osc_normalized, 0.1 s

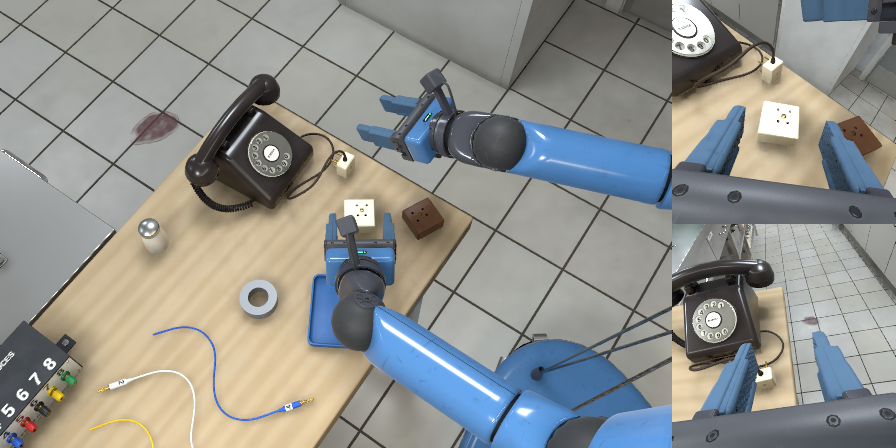R 579 -180 123, 88 -12 -46, -13 -99 0, 54. L 532 -24 73, 39 -77 -50, -89 -46 0, 72. Camera 302 429 1104, 23 -38 -90, -89 -46 -3

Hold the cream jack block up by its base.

[0.000, 0.000, 0.000, 0.000, 0.000, 0.000, -0.15, 0.000, 0.000, 0.000, 0.000, 0.000, 0.000, -0.53]
